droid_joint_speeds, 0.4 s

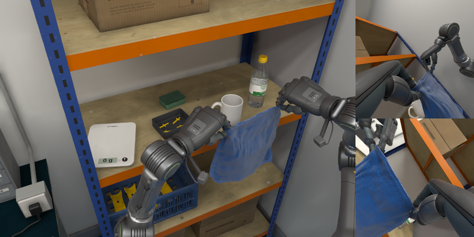R joints 84 67 119 63 -110 17, 548 -375 1125, 66 -21 -72, 73 39 56, 0, tips 17 45 148, 20 62 150, 7 54 75, -12 51 66, -26 50 60. L joints 88 3 106 53 -85 13, 537 -161 1114, 32 -71 -63, -16 61 -77, 0, tips 18 -45 149, 20 -62 150, 7 -53 75, -12 -51 66, -26 -50 60. Torso joints 325. Camera -6 252 1682, 71 -34 -62, -45 -89 -2

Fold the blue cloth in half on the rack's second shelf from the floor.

[0.00, 0.00, 0.00, 0.00, 0.00, 0.00, 1.00, 0.000, 0.000, 0.000, 0.000, 0.000, 0.000, 0.000, 0.000, 0.000, 0.000, 0.000, 0.000, 0.000, 0.000, 0.000, 0.00, 0.00, 0.00, 0.00, 0.00, 0.00, 1.00, 0.000, 0.000, 0.000, 0.000, 0.000, 0.000, 0.000, 0.000, 0.000, 0.000, 0.000, 0.000, 0.000, 0.000, 0.000, -0.039]
